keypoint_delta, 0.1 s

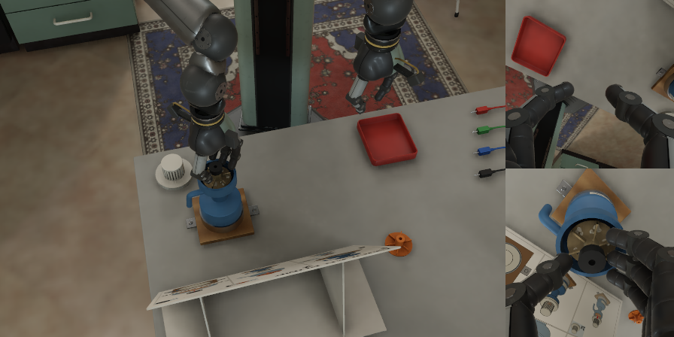R -107 942 695, 0 100 0, 52 0 85, 33, tips 0 -26 145, 23 24 147, 0 25 147, -23 24 147. L 198 857 785, 0 100 0, -79 0 -62, 30, tips 0 25 145, 23 -102 129, 0 -23 147, -23 -102 129. Base. Camera 1135, -3 81 59, 100 3 0

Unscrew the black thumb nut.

R499501501479499516522499484t500499500i500500499m500500500r500500499 L500500500496500497503500502t500500500i500500500m500500500r500500500 B500500500
